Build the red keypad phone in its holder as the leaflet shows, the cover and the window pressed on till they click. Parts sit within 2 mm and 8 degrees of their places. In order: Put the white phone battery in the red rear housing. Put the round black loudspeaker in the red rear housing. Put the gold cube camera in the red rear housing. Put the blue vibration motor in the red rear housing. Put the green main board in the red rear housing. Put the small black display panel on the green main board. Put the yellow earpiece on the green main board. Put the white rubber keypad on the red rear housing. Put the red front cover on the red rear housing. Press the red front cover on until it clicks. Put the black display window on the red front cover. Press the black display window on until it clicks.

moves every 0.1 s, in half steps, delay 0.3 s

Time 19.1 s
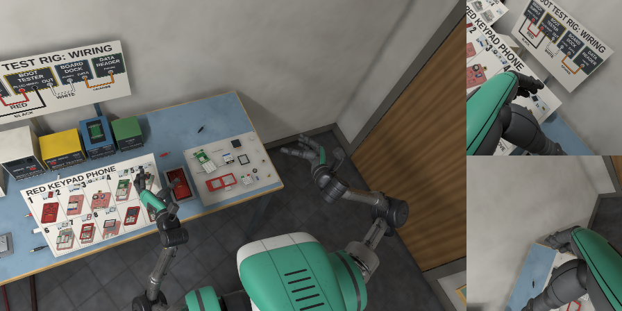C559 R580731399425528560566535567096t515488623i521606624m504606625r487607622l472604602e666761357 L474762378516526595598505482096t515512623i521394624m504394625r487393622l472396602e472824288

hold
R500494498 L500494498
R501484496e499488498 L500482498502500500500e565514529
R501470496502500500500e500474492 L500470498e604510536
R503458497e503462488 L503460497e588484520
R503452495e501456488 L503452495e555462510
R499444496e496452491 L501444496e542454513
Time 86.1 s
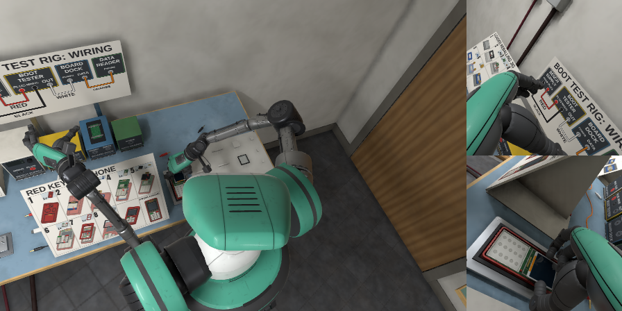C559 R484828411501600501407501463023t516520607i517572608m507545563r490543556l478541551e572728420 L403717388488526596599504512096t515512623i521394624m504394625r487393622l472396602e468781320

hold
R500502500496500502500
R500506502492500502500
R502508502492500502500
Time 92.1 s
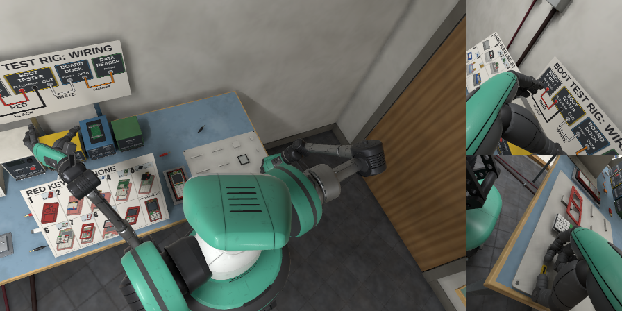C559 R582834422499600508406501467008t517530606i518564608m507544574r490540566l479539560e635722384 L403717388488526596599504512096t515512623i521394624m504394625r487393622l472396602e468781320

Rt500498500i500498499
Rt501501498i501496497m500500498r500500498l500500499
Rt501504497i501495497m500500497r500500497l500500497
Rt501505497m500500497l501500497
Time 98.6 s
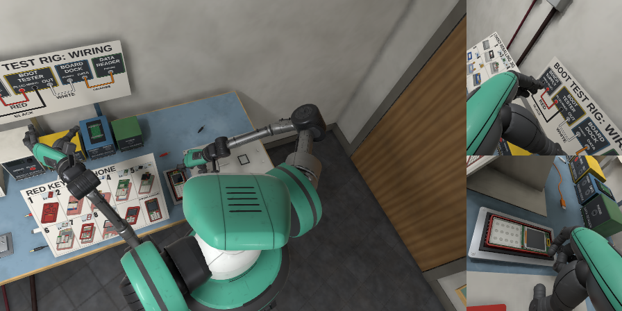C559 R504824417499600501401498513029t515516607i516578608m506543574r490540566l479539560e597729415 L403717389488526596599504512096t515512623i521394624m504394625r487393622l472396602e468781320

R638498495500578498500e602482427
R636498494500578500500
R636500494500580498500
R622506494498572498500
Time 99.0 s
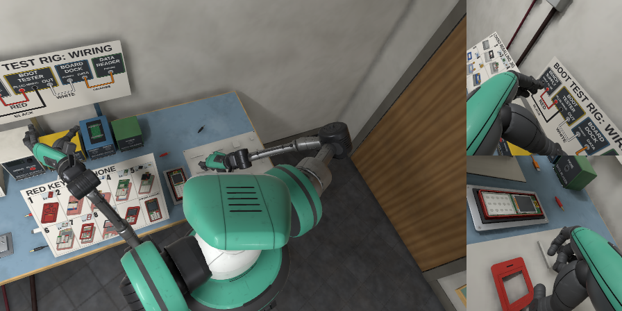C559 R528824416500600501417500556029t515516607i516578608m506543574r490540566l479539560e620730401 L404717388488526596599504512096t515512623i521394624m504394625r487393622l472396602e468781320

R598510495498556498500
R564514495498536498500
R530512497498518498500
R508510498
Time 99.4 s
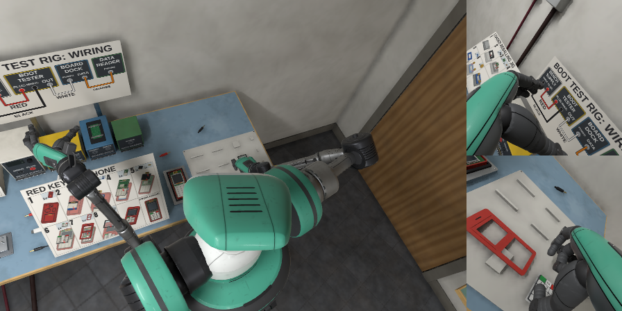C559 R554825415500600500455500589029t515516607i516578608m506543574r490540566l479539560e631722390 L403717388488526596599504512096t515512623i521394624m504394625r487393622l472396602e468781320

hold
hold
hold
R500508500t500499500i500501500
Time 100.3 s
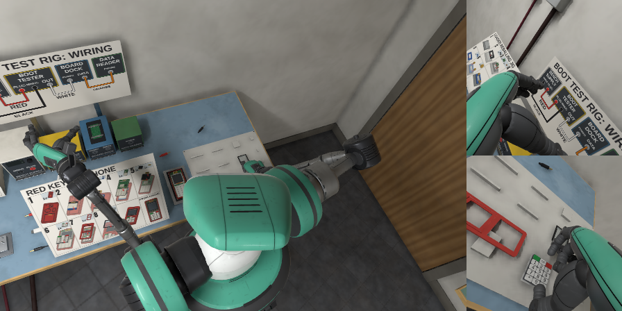C559 R557829415501600500462501593030t516516607i516578608m506543574r490540566l479539560e630724391 L404717388488526596599504512096t515512623i521394624m504394625r487393622l472396602e468781320

hold
hold
R500500500
hold
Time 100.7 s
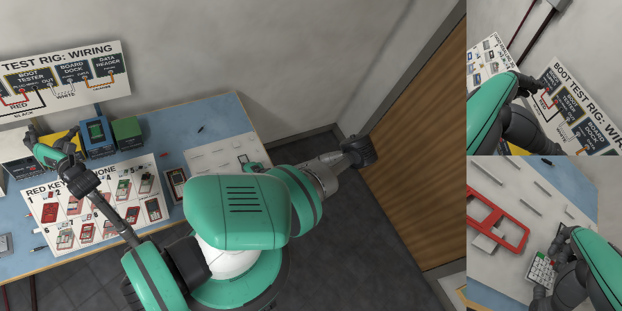C559 R558832415501600499462501593030t516515607i516579608m506543574r490540566l479539560e629725392 L403717388488526596599504512096t515512623i521394624m504394625r487393622l472396602e468781320

Rt500502499i500497500
Rt501504499i501495500
Rt501504499
Rt501505500i501495500
Ri500495500
Rt500501500i499500500
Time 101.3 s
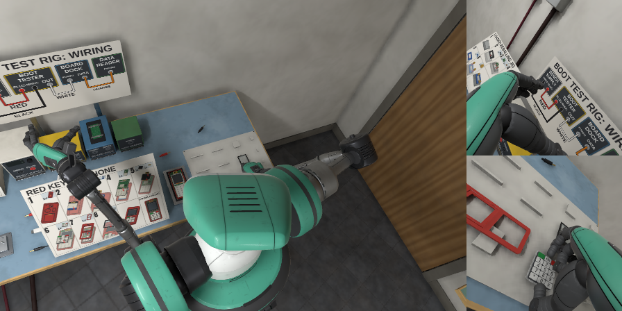C559 R558832415501600499462501593025t516519606i517574608m506543574r490540566l479539560e629725392 L403717388488526596599504512096t515512623i521394624m504394625r487393622l472396602e468781320

Ri500498499m500500499r500500499l500500499
Rt500504499i501495498m500500497r500500497l500500498
Rt500505499i501493498l501500497
Rm500500497r500500497
Rt500507498i501492498m500500497r500500497l501500497
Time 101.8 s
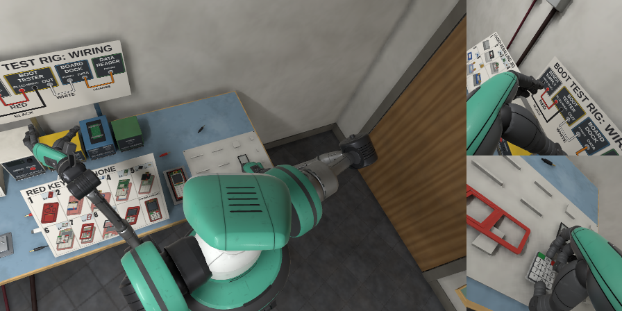C559 R558832415501600499462501593024t516520607i516573608m506543574r490540566l479539559e629725392 L403717388488526596599504512096t515512623i521394624m504394625r487393622l472396602e468781320

Rm500500497
Rm500500497r500500497l500500498
R500498500m500500497r500500497l500500498
R500488500
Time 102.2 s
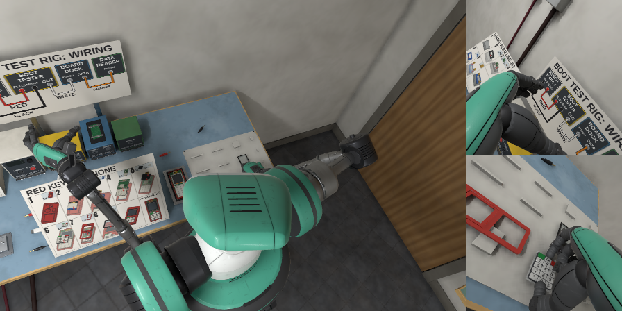C559 R558832415501600499462501593023t516520607i516573608m506543569r490540561l480539556e629725392 L403717388488526596599504512096t515512623i521394624m504394625r487393622l472396602e468781320

R494476498m500500497r500501497l500501498
R470474493
R445480485
R411486478502498500500m500501498r499501499l500501499
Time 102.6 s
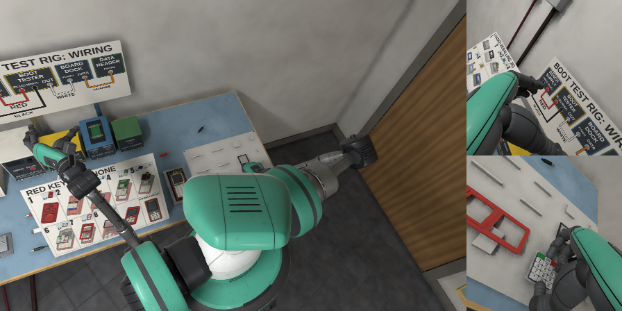C559 R557829415501600500462501593023t516520607i516573608m506543566r491540559l479539553e630724391 L404717389488526596599504512096t515512623i521394624m504394625r487393622l472396602e468781320

R389492475e427560563
R377496472e405566568
R377498472m500501499r500501499l500501499e393564561
R377500470502500502500e388564547
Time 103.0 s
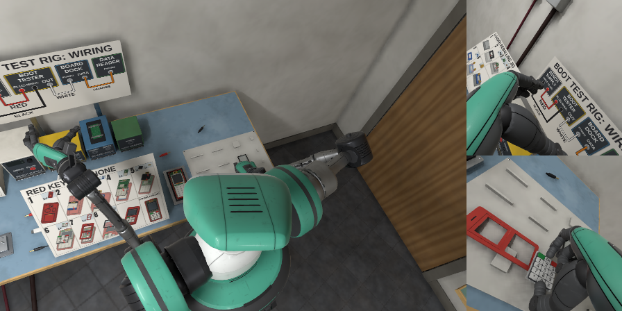C559 R543826411501600500462500592024t516520607i516573608m506544564r490541557l479540552e621732399 L404717388487526596599504512096t515512623i521394624m504394625r487393622l472396602e468781320

R377500470e382558534
R377498468e379554522
R381500470e381546512
R401506475e402536501
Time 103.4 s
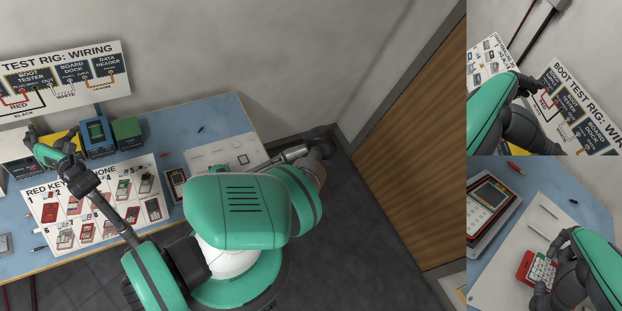C559 R516826405500600501462499593024t516520607i516573608m506545563r490542556l478542551e597746410 L403717389487526596599504512096t515512623i521394624m504394625r487393622l472396602e468781320

R427510482502500502500e428526495
R460510490
R488510497
hold
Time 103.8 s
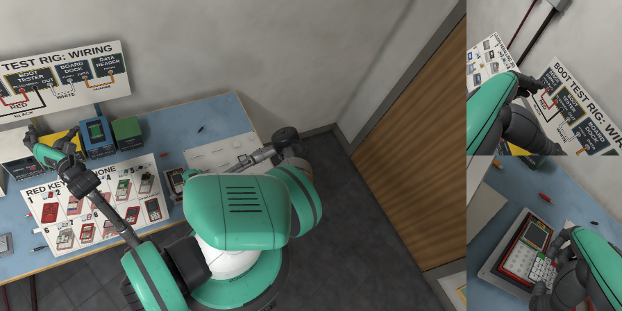C559 R493827399500600501462499593024t516520607i516573608m506545563r490542556l478542551e575754411 L403717388487526596599504512096t515512623i521394624m504394625r487393622l472396602e468781320

hold
R500500498
hold
hold
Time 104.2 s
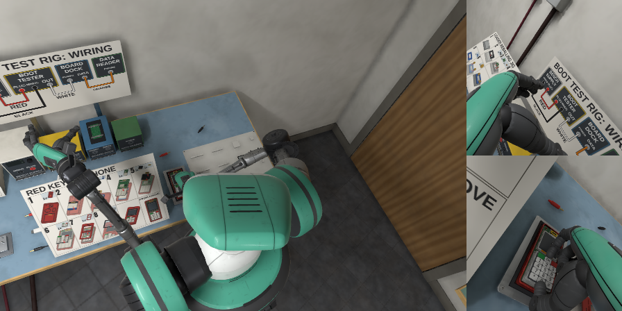C559 R490829399499600501462498593024t516520607i516573608m506545563r490542556l478542551e574755410 L404717388488526596599504512096t515512623i521394624m504394625r487393622l472396602e468781320

R500502500500498504500
R502506500498498506500
R502506500
R500504500
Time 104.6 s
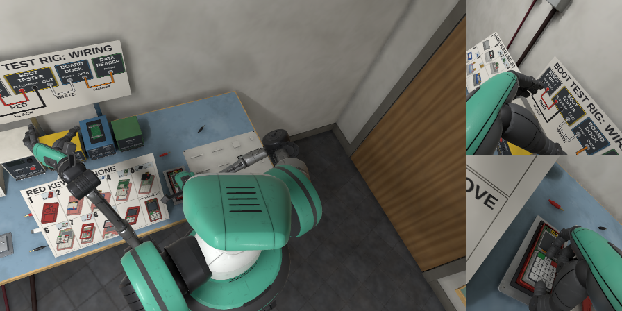C559 R490829398498600501462498593024t516520607i516573608m506545563r490542556l478542551e574755410 L403717388488526596599504512096t515512623i521394624m504394625r487393622l472396602e468781320

hold
hold
R500500500
hold
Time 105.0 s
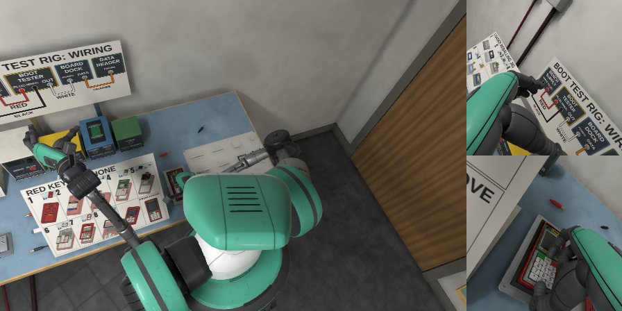C559 R490830398496600500461498592024t516520607i516573608m506545563r490542556l478542551e575755410 L403717388488526596599504512096t515512623i521394624m504394625r487393622l472396602e468781320

Rt500505499i501494498r500501500
Rt500502500i500498500r500501500
Rt500499500i500501500r500499500
Rt500498500r500499500
Rt498497500i500502500
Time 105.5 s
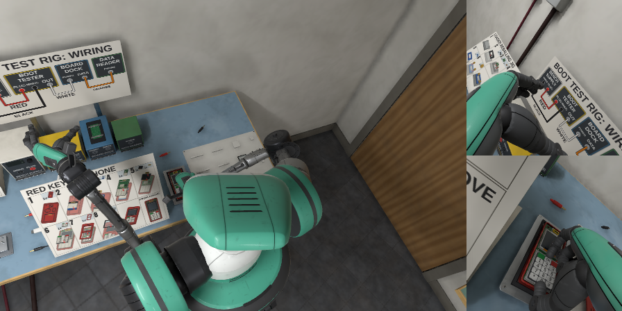C559 R490830398496600500461498592024t516520607i516573608m506545563r490543556l478542551e575755410 L403717388488526596599504512096t515512623i521394624m504394625r487393622l472396602e468781320

Rt500498500i500503500m500499502r500500502l500499501
Rm500499506r500500504l500499503
Rt501501500m500498507r500499504l500499503
Rm500499507r500499506l501498506
